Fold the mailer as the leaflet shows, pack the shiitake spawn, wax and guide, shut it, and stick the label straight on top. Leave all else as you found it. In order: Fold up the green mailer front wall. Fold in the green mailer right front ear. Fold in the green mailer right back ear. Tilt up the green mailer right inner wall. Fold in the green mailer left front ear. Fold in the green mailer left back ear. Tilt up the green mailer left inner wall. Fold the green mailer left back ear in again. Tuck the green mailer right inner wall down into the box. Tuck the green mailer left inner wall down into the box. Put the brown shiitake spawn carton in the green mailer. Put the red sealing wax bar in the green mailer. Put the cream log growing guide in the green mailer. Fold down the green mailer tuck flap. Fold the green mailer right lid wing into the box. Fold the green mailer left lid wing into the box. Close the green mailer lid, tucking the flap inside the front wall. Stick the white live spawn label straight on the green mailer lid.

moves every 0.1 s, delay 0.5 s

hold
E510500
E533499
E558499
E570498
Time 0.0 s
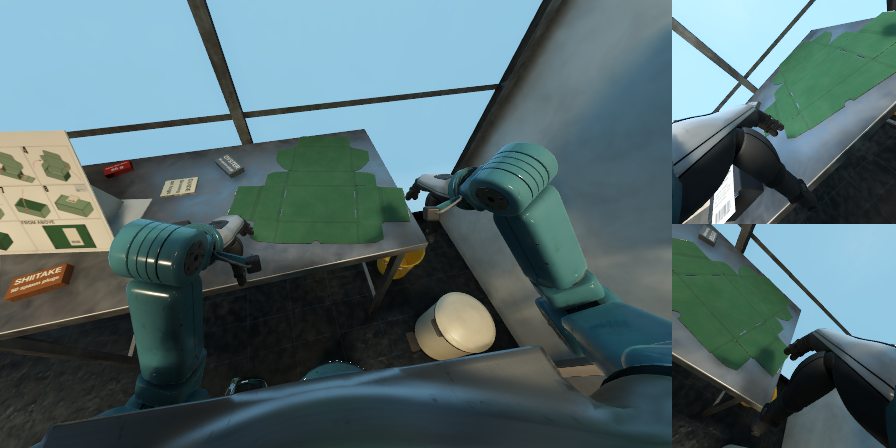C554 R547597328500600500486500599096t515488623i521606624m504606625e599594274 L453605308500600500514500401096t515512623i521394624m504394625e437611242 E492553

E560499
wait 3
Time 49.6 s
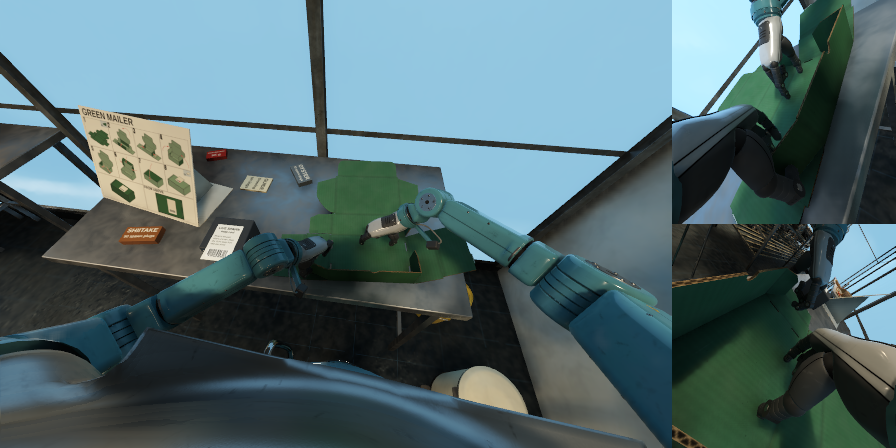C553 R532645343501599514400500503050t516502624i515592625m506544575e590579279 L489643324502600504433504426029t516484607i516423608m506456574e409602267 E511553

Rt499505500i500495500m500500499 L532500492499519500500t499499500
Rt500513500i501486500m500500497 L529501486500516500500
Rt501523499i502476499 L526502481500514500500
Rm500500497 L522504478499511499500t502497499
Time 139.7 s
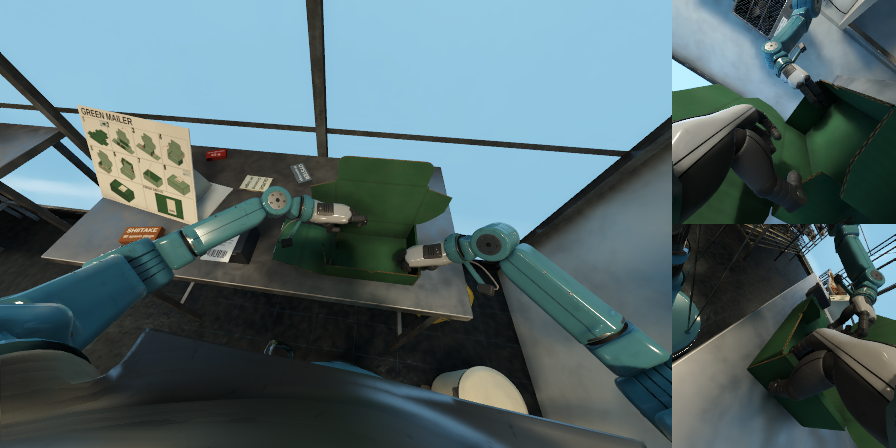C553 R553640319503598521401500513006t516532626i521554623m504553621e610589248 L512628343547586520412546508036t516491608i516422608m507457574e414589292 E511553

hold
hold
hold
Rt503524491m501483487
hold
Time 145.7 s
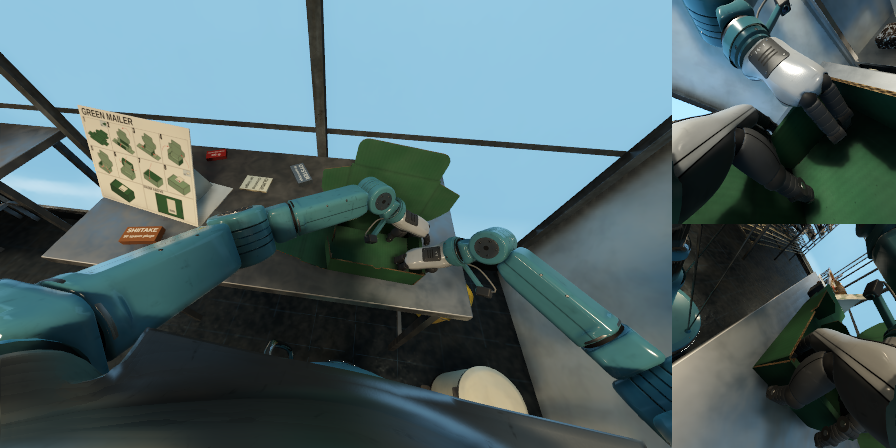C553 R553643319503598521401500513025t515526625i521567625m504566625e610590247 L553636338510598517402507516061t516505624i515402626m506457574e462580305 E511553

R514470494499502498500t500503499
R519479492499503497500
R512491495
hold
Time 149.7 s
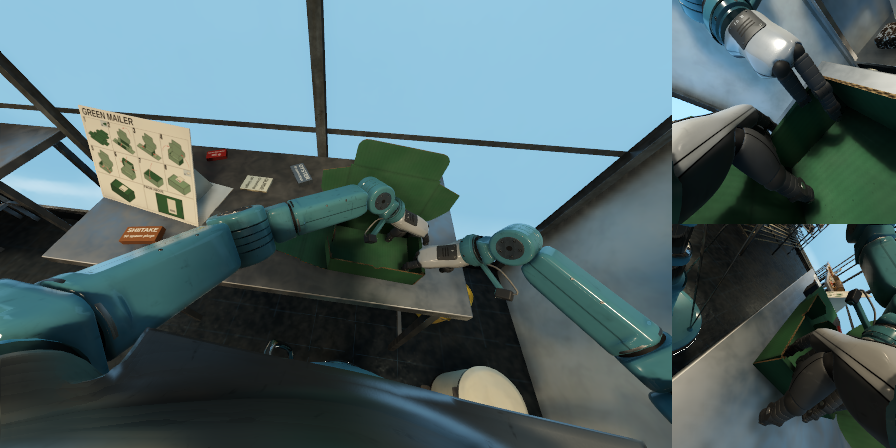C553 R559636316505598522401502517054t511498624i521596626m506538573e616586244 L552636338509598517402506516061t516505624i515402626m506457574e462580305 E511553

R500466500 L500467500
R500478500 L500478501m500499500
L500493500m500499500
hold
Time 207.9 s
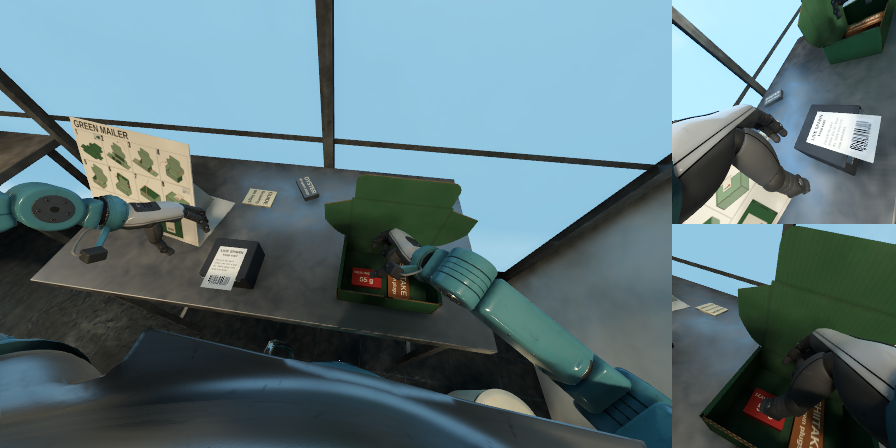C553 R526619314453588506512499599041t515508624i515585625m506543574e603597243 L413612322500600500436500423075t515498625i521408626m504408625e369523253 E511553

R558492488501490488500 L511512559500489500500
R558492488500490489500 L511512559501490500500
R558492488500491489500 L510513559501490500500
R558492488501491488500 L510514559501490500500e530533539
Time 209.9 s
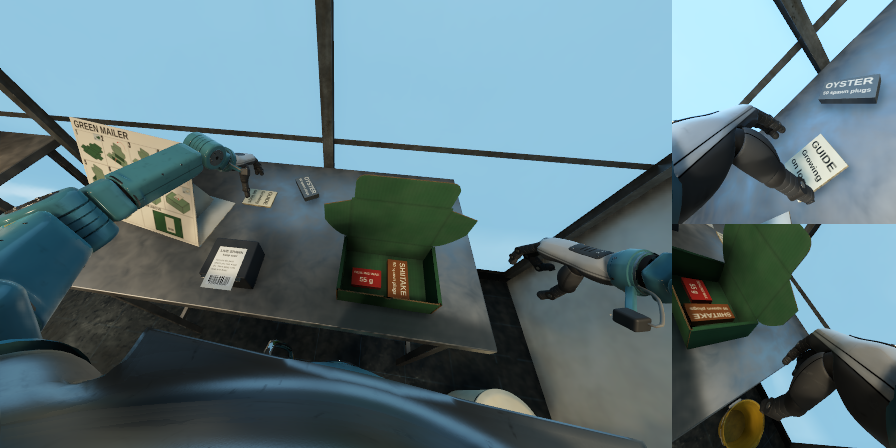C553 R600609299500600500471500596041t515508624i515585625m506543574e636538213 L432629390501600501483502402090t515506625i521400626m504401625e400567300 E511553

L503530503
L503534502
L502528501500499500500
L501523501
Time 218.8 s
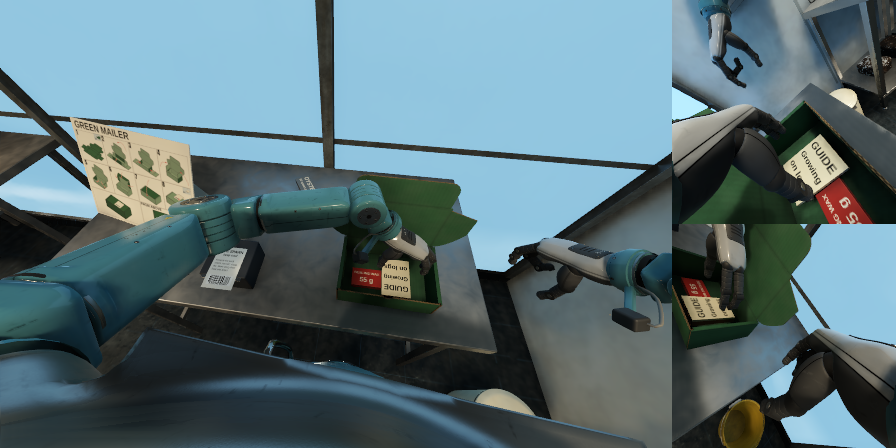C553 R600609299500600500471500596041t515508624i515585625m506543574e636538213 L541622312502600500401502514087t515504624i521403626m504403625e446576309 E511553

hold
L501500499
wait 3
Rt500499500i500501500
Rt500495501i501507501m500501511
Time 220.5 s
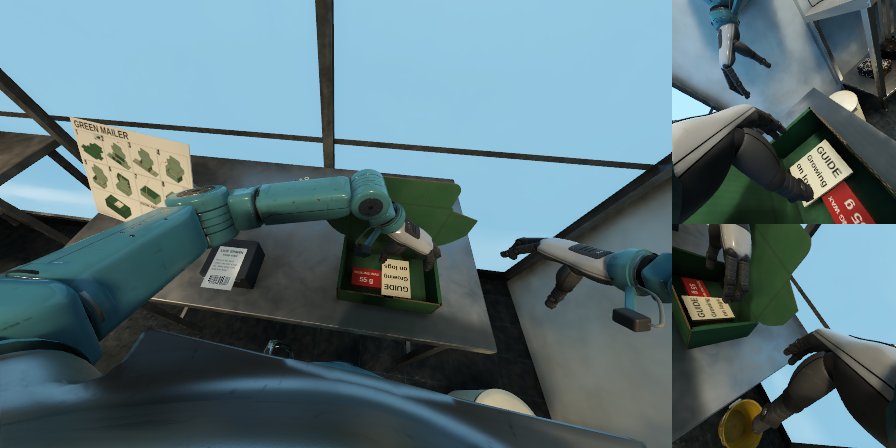C553 R600609299500600500471500596096t515489623i521605624m504597626e636538213 L541619312502600500401502514087t515504624i521403626m504403625e446575310 E511553

B468469511
B464465512
B465465512
B470471510
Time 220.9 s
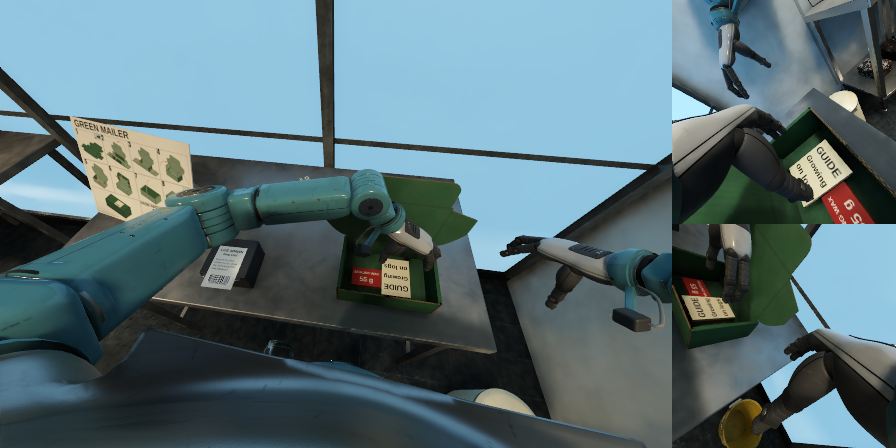C553 R600609299500600500471500596096t515488623i521606624m504606625e636538213 L542619312502600499401502514087t515504624i521403626m504403625e446575310 E511553

B480480507
B492491503
hold
hold
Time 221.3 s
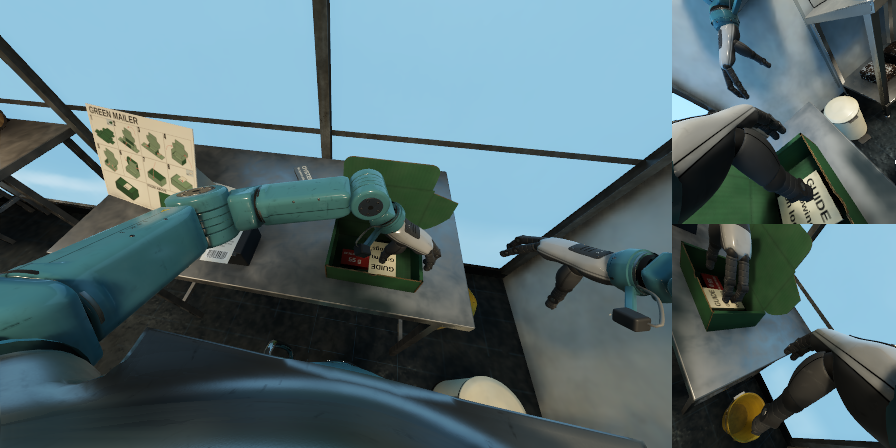C553 R600609299500600500471500596096t515488623i521606624m504606625e634538216 L541619312502600500401502514087t515504624i521403626m504403625e444575314 E511553

hold
hold
hold
hold
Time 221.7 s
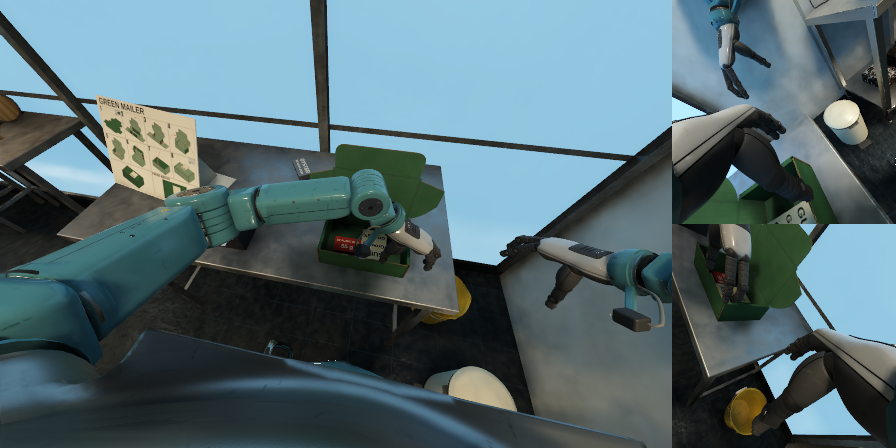C553 R600609299500600501471499596096t515488623i521606624m504606625e635538214 L541619312502600500401502514087t515504624i521403626m504403625e445575311 E511553

hold
hold
hold
hold
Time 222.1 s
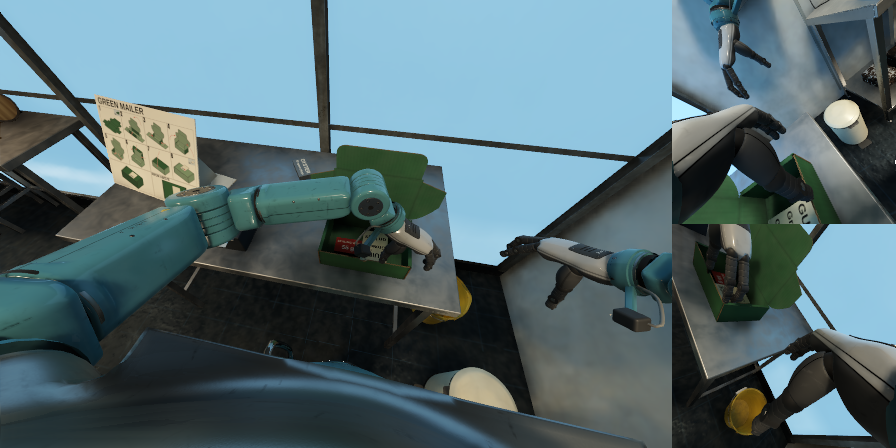C553 R600609299500600500471500596096t515488623i521606624m504606625e636538214 L541619312502600500401502514087t515504624i521403626m504403625e446575311 E511553

hold
hold
hold
hold
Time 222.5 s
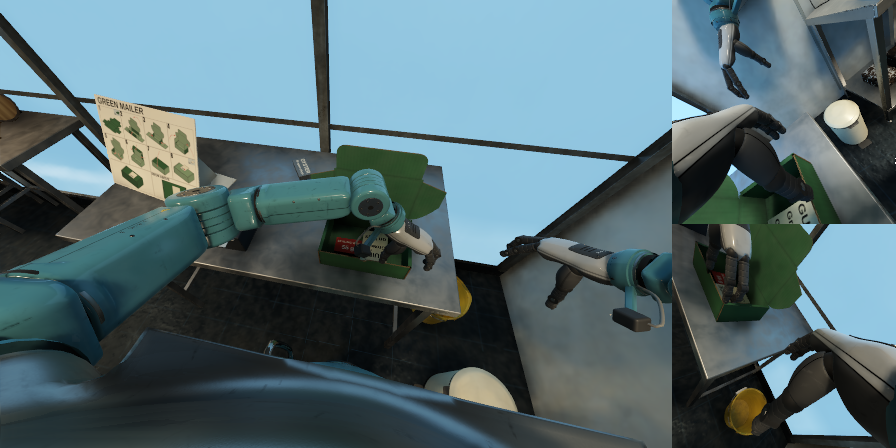C553 R600609299500600500471500596096t515488623i521606624m504606625e636538213 L541619312502600500401502514087t515504624i521403626m504403625e446575310 E511553

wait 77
R484484513502504500500t500506501i500494501m500497500 L476501511503501498500t500497500i500502500m500502500
R468467525505508501500t500511501i500488501m500492500 L452502522505502497500t500492500i500507500m500507500
R460460531506509501500t500515501i500485501m500487500 L441503527506502496500t500488500i500512500m500512500
R461461530506509501500t500512500i500487500m500488500 L442503526506502496500t500488500i500511500m500512500
R463461530506510501500t500511500i500488500m500488500 L443503525506502496500t500488500i500511500m500512500
R463462530506510500500t500512500i500488500m500488500 L444503526506503497500t500489500i500511500m500512500
R460464531506509500500t500513500i500488500m500488500 L443504526506503497500t500490500i500510500m500507500
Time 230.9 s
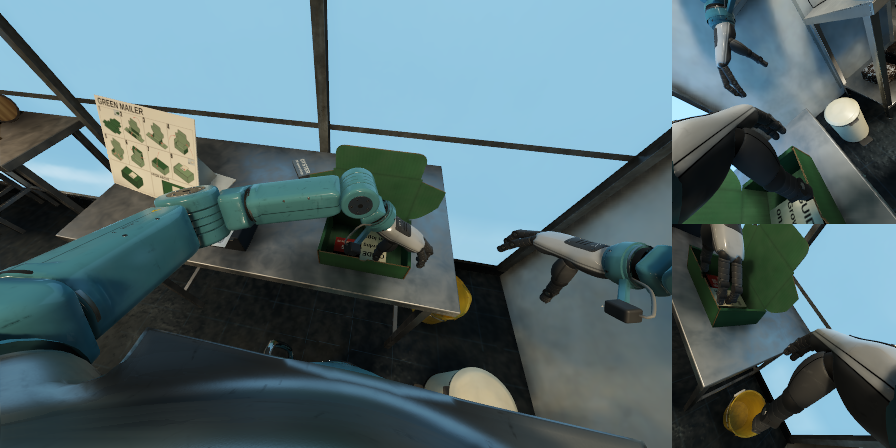C553 R595605303499600502475498597096t515492624i521602625m504605625e635540215 L534619315504600503401503515083t515502624i521404626m504404625e441575311 E511553

R459468532506509500500t500511500i500495500m500488500 L446503524506502497500t500491499i500506499m500503499
R457475533506509500500t500503500i500495500m500493500e462507566 L467502515504501498500t500501500i500502500m500502500
R454482535506509500500t500502500m500495500 L489500505t500499500i500501500m500503500
R453486537506509499500t500502500m500499500 Lt501488498i499509499m500505499
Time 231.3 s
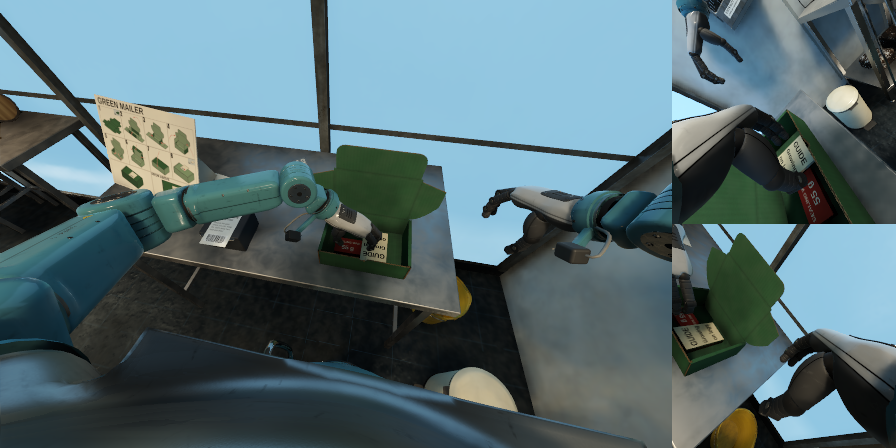C553 R579587316499599512489488599064t515508624i521584625m504589625e632559232 L510620327510599512402508518054t515488624i521419626m504419626e417573306 E511553

R452488538506510499500t501514497i500491498m500495499 Lt500499500i500501500m500501500
R451489537507509499500t500502500i500498500m500499500 L500500500t499502500
R454490534506508499500t501510498i500494499m500495499
R472494521504505500500t500494501i500504501m500500501
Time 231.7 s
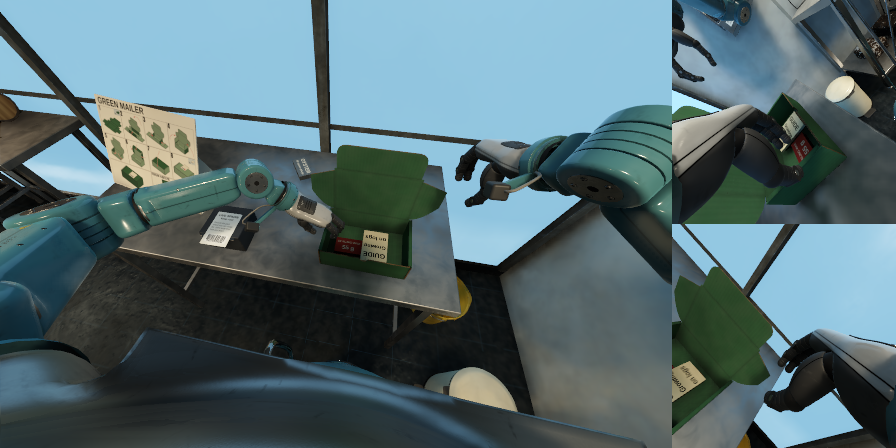C553 R561574331501598520503480598042t515518625i521575625m504576625e619567261 L492621335514597518403510522040t515481624i521426625m504425625e401570299 E511553

R491498508
R500501501
Rm500501500
hold
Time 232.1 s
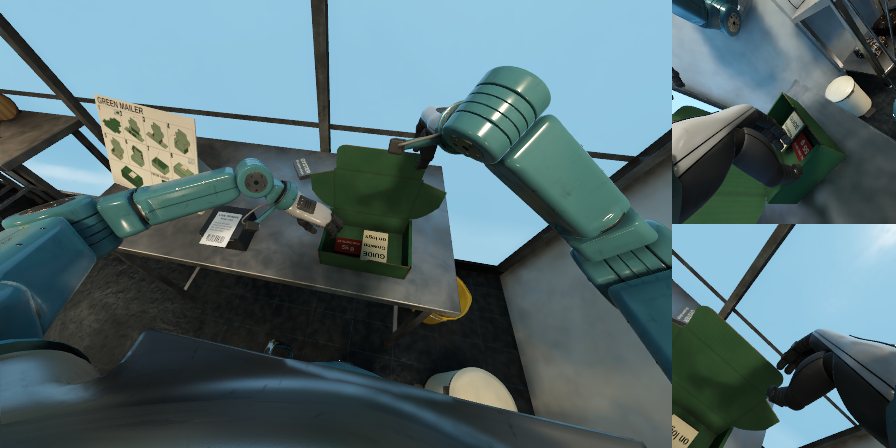C553 R540569347506596528516471594031t515525624i521569625m504573625e596565283 L492621335514597518403510522036t515478624i521428625m504427625e401570299 E511553

hold
hold
R500501500
hold
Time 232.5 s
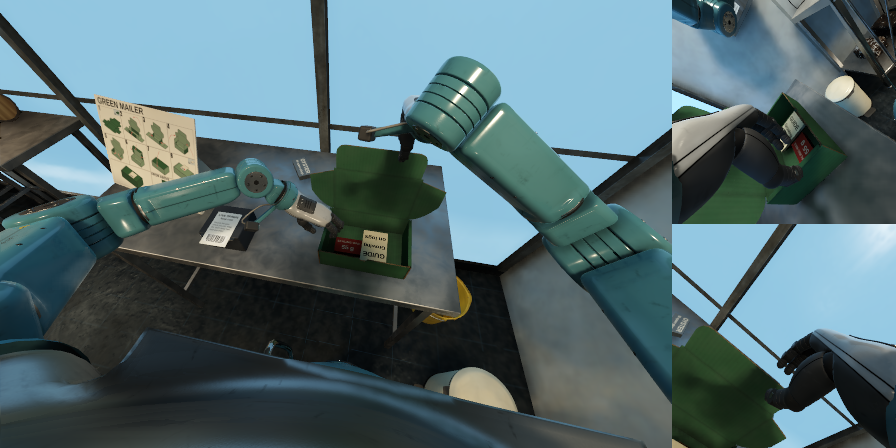C553 R535568351506595531519469593036t515521624i521572625m504573626e587563288 L492621335514597518403510522038t515480624i521427625m504427625e401570299 E511553

hold
hold
hold
R500511504498500500500e502501499 L500513500e501502499
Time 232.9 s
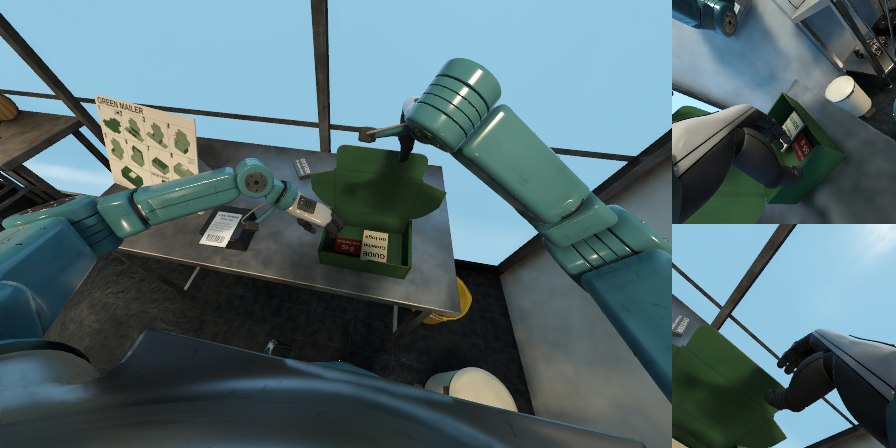C553 R535568351506595531519469593037t515520624i521572625m504573625e588564288 L492621335514597518403510522038t515480624i521427625m504427625e401570299 E511553

R501522508497500501500 L499527500e503507498
R501527510496500501500 L499532501
R501525509496500501500 L499529501
R500516505 L499518500
hold
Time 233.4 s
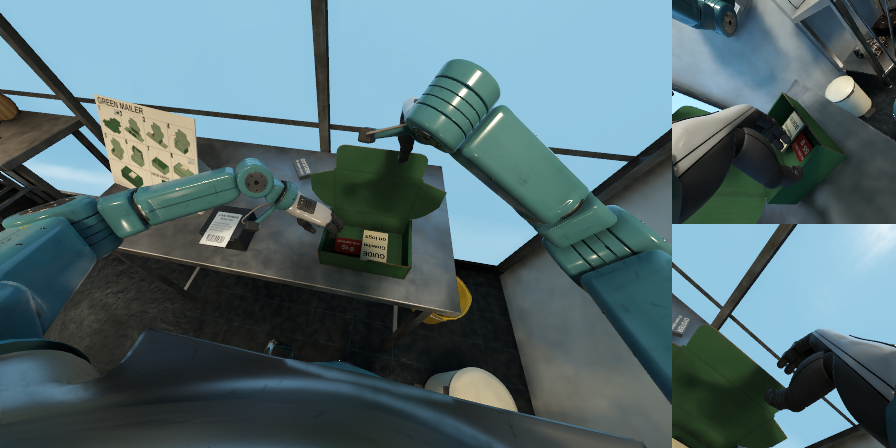C553 R535568351506595530519469593037t515520624i521572625m504573625e588564288 L492621335514597518403510522038t515480624i521427625m504427625e401570299 E511553

hold
L500500500
hold
hold
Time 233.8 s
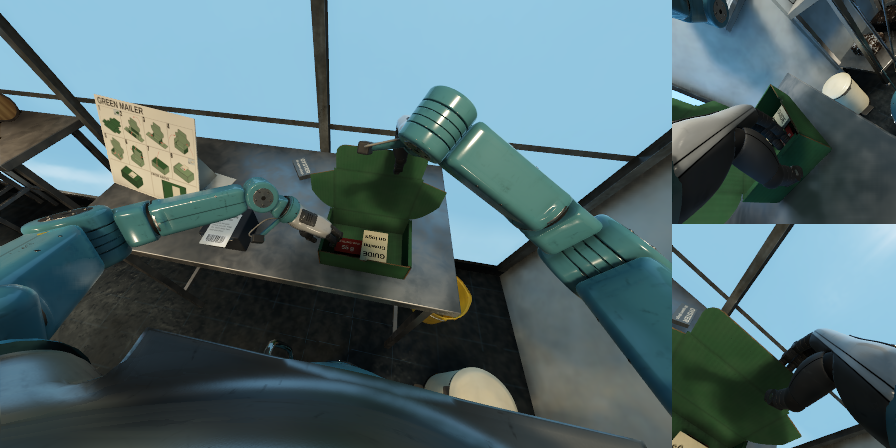C553 R536579354505597525519475595037t515520624i521573625m504573625e588567286 L492634335514597518403510522038t515480624i521427625m504427625e403574298 E511553

hold
R500499500
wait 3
Rt500505500i500495500m500495500 Lt500496500i500505500m500505500
hold
Rt500505500i500495500m500495500 Lt500496500i500505500m500505500
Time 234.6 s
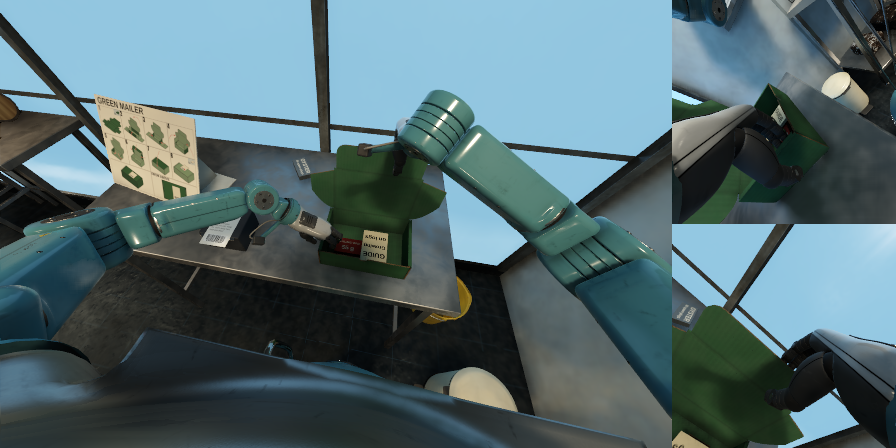C553 R536580355505597525519475595037t515520624i521573625m504573625e588568286 L492634335514597518403510522038t515480624i521427625m504427625e403575297 E511553

Rt500504500i500495500m500495500 Lt500497500i500505500m500505500
Rt499504500i500495500m500495500 Lt500497500i500505500m500505500
Rt499504500i500495500m500495500 Lt500497500i500505500m500505500
Rt500504500i500494500m500495500 Lt500497500i500505500m500505500
Rt500504500i500494500m500495500 Lt500496500i500505500m500505500
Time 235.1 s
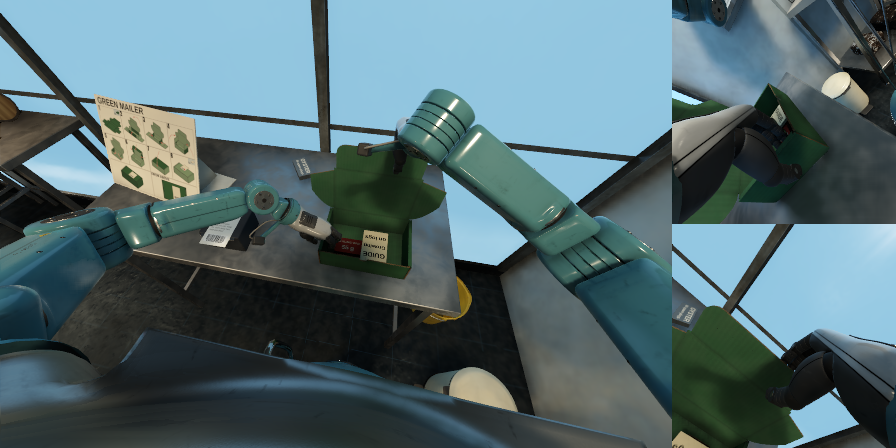C553 R536579355505597525519475595029t516524624i521568625m504569625e588568286 L492634335514597518403510522030t515476624i521432625m504431625e403575297 E511553

Rt500504500i500494500m500495500 Li500505500m500505500
Rt500504500i500494500m500494500 Lt500496500i500506500m500505500
Rt500504500i500494500m500494500 Lt500496500i500506500m500505500
Rt500505500i500494500m500494500 Lt500496500i500500499m500500499
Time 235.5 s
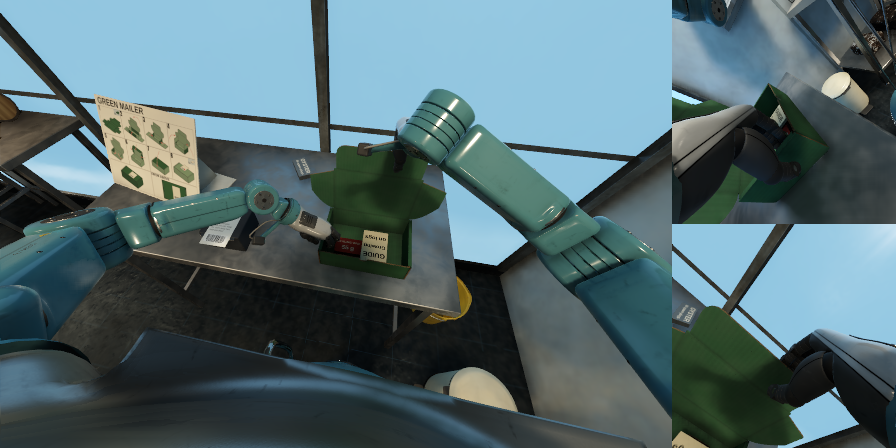C553 R536579355505597525519475595018t515529624i521563626m504563625e588568286 L492634335514597518403510522021t515473624i521437625m505437625e403575297 E511553

Rt500505500m500495499 Lt500496500i500499499
Rt500505500i500497499 Lt500501500i500502499m500501499
Rt500505498i499494498 Lt501492498i499510498m500505499
Rt501515494i499488495m501495497 Lt502483494i499516495m500508498
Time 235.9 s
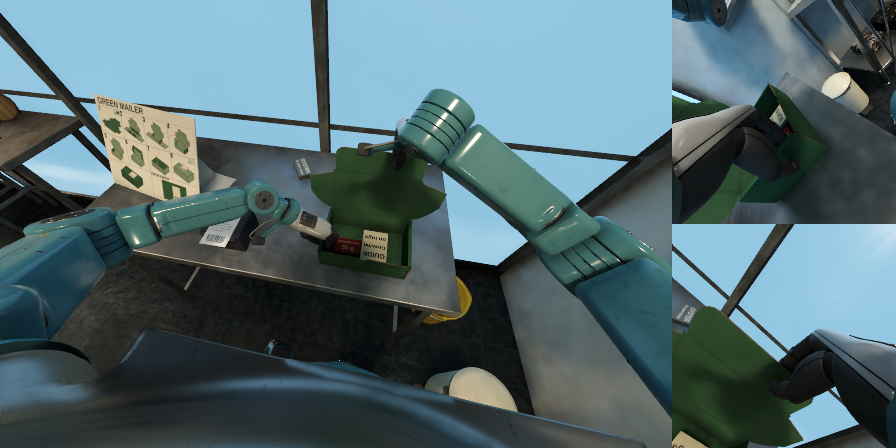C553 R536579355505597525519475595007t515534624i521556626m504556626e588568286 L492634335514597518403510522011t515469624i521443626m505442626e403575298 E511553

Rt503523489i498482492m501492495 Lt503476490i498518492m500509496
Rt503525489i498482492m501492496
Rm500492496 Lt503476490i499517492m500508496
Li503517493
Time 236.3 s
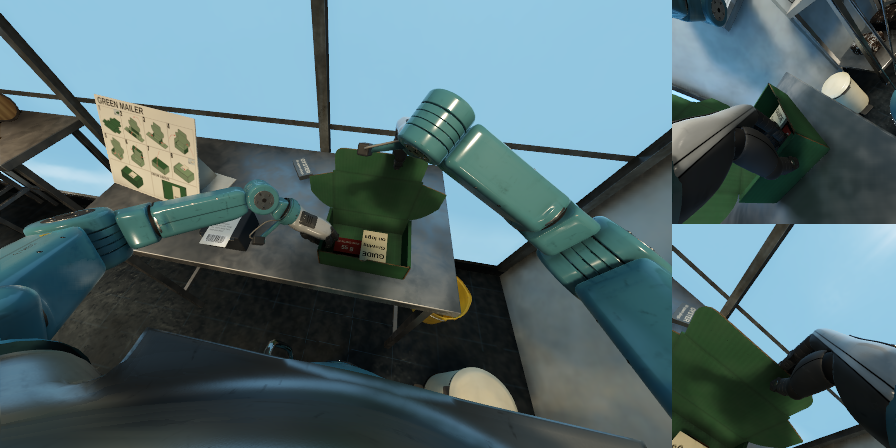C553 R536579355505597525519475595000t515537625i521552626m504552626e588568286 L492634335514597518403510522008t515467624i521444625m505443625e403575297 E511553

hold
hold
hold
hold
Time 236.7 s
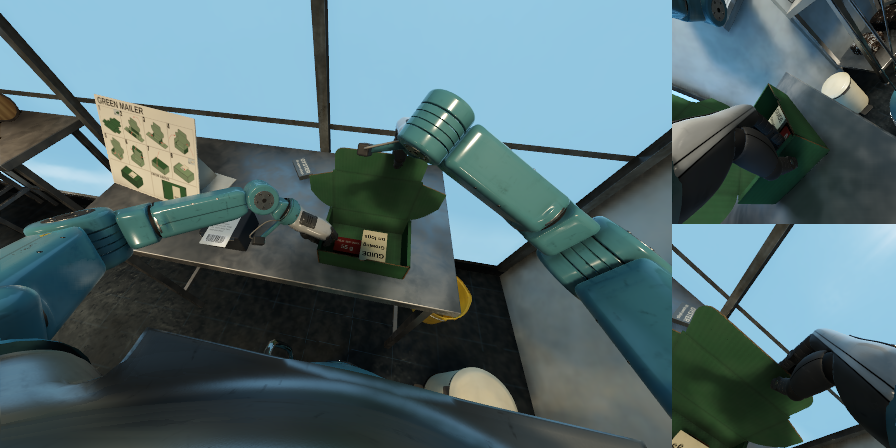C553 R536580355505597525519475595000t515538624i521551626m505551625e588568286 L492634335514597518403510522004t514465624i516447625m504446625e403575297 E511553

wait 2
R500501496507500498500
R499503490519500496500
R498506487527500494500 Lt504476491i503518492
R498510489529501494500e512520482
R499516493530501494500e510520481
R500522496530500494500e507522480
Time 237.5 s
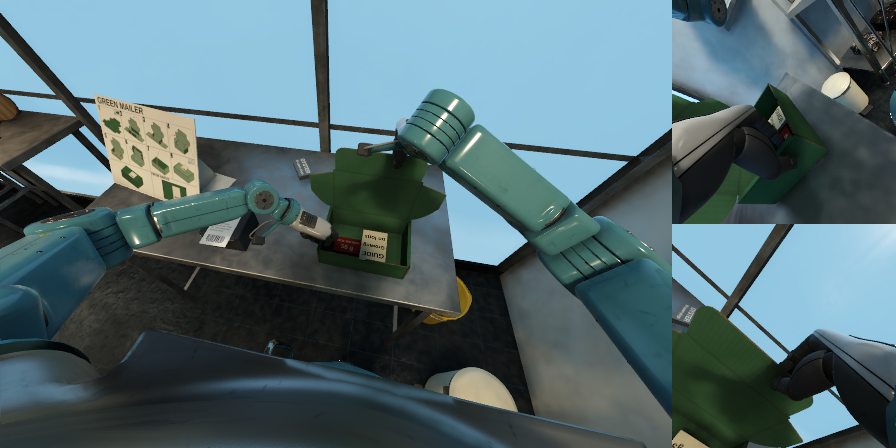C553 R536580355505597525519475595000t515538624i521550626m504551625e588568286 L492634335514597518403510522004t514465624i517447625m503446625e403575297 E511553

R501529499529500493500e502524481
R501534501529500493500i498481491e496523483
R501534502529500493500e491521487
R501532501528500493500e485518492
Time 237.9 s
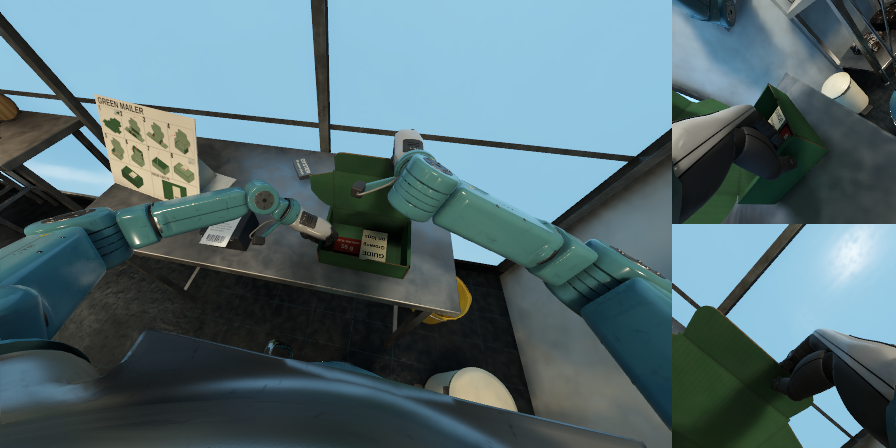C553 R535580352511582556517443580000t515538624i521551626m504551625e592574280 L492634335514597518403510522004t513465624i516447625m503446625e403575298 E511553

R500521498516500496500
R499504495498500500500
R499491492483500503500
R499483492474500505500 Lt504476490i503519491
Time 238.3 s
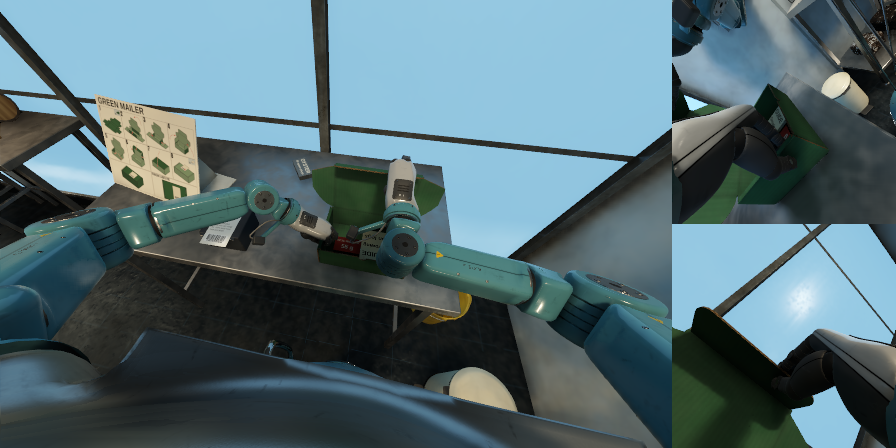C553 R535587352518548586511412547000t515539624i521551626m503552625e593583273 L492634335514597518403510522004t513465624i516447625m503446625e403575298 E511553

R499480493470500506500e510486507
R500480494469500506500e505483513
R500484496476499505500 Lt502476490i500517492
R499492498488499502500
